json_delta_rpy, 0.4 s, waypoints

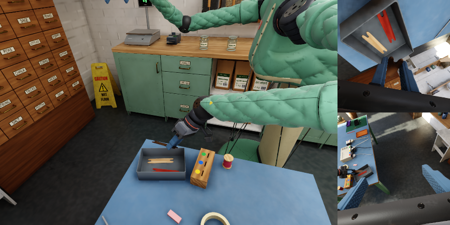R 879 88 613, 21 78 -58, 96 -26 0, 110. L 534 567 138, 57 22 -79, 40 77 50, 25. Camera 428 1043 662, 18 -79 -59, -98 -19 -5

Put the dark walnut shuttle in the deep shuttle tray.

{"right": {"position": {"x": 0.0, "y": 0.1, "z": 0.0}, "rotation": {"roll": 0.1, "pitch": -0.1, "yaw": 0.0}}, "left": {"position": {"x": 13.1, "y": 2.2, "z": -14.1}, "rotation": {"roll": -11.7, "pitch": 1.8, "yaw": 13.5}, "grip": 0.19}}
